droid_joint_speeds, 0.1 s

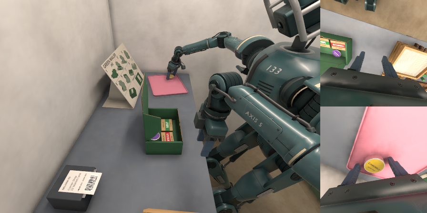R joints 71 87 -91 77 -95 58 -149, 401 -639 24, 19 -16 -97, 61 79 -1, 80. L joints 104 63 -89 128 99 -94 65, 364 231 211, 9 0 -100, 1 100 0, 50. Torso joints 344. Base. Camera 505 595 615, -2 -81 -58, -100 1 2

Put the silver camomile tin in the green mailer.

[-0.01, 0.02, 0.00, 0.04, -0.05, -0.04, 0.05, 0.27, 0.00, 0.00, 0.00, 0.00, 0.00, 0.00, 0.00, 0.54, 0.000, 0.000, 0.000, 0.00]
